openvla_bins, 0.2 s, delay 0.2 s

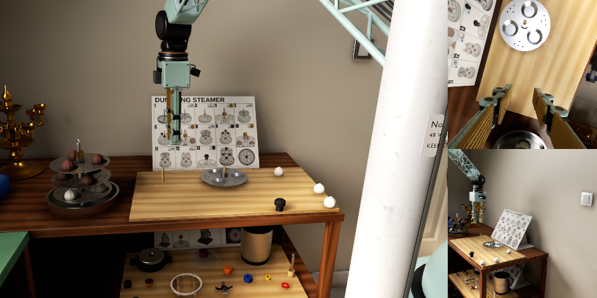R -164 -46 1199, -4 95 32, 32 32 -89, 46. Camera 546, 3 -95 -32

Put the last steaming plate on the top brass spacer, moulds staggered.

162 137 147 129 114 123 67
